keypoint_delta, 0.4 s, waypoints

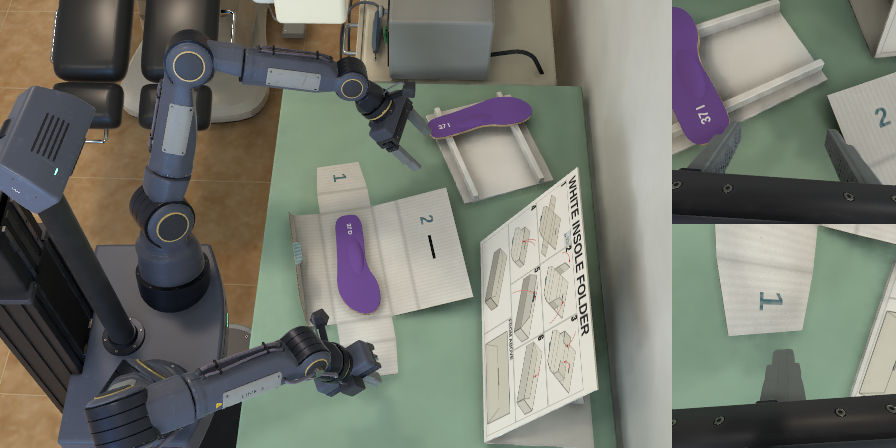R -15 1561 676, 49 86 16, 81 -52 26, 0. L 93 1528 1177, 61 77 -19, -29 0 -96, 85. Base. Camera 1602, -4 84 54, 100 5 0

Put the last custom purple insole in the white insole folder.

R500500500496502498504498501 L557496534557500576451499580 B500500500
